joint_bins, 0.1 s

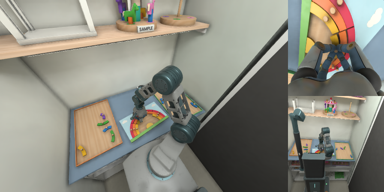R joints 70 -93 26 124 0 29 36, 412 -32 48, 0 0 -100, 97 -23 0, 7, tips 0 -13 157, 13 0 157, 0 13 157, -13 0 157. Torso joints 571. Base. Camera 12 128 784, 62 -30 -73, -44 -90 0

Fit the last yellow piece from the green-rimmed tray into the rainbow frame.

126 128 131 127 128 127 130 0 128 128 128 128 128 128 128 128 128 128 128 128 128 128 128 128
